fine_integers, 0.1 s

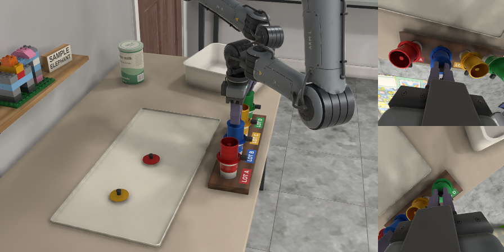R 42 -184 156, 21 -27 -94, -80 -60 0, 13. L 122 8 152, 0 0 -100, -39 -92 0, 13. Base. Camera 397 1133 830, -10 -85 -52, -99 12 -1
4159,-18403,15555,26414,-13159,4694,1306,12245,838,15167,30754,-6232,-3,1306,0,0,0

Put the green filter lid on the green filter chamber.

4176,-18475,15472,26412,-13167,4693,2504,12247,861,15091,30752,-6221,21,2506,0,-2,0
